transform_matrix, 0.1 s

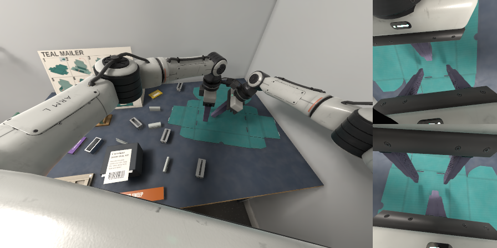R 609 -36 19, 3 50 -87, 100 -3 2, 0. L 591 8 45, 8 0 -100, -100 -5 -8, 76. Base. Head 12 52. Camera 141 16 509, 60 13 -79, 21 -98 0
right matrix: 0.013 0.999 0.035 0.609 0.868 -0.029 0.496 -0.036 0.497 0.024 -0.868 0.019; gripper: 0.000
left matrix: 0.050 -0.996 0.077 0.591 -0.999 -0.050 0.002 0.008 0.002 -0.076 -0.997 0.045; gripper: 0.076
base: 0.000 0.000 0.000
head: 0.209 0.909

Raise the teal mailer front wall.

right matrix: 0.021 1.000 0.005 0.601 0.882 -0.021 0.471 -0.040 0.471 -0.005 -0.882 -0.003
left matrix: 0.051 -0.996 0.074 0.578 -0.999 -0.050 0.002 0.007 0.002 -0.074 -0.997 0.082
head: 0.207 0.907
